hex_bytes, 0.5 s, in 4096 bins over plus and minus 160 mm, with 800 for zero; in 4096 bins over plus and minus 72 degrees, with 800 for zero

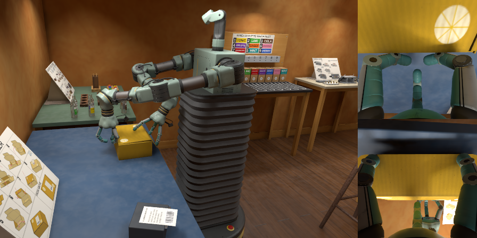R -150 595 1320, -52 83 -19, -9 -27 -96, 142, tips 0 -82 146, 73 41 146, -71 41 147. L -327 591 1204, 4 100 1, 77 -2 -64, 26, tips 0 21 133, 18 -11 133, -18 -10 132. Base. Camera 660, 2 35 94, 100 -5 0

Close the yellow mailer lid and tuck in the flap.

7B48377F07D97BF8000D780080880F7E48008118008008007F67FE808800800800D0E800800800800800800800800800800800800
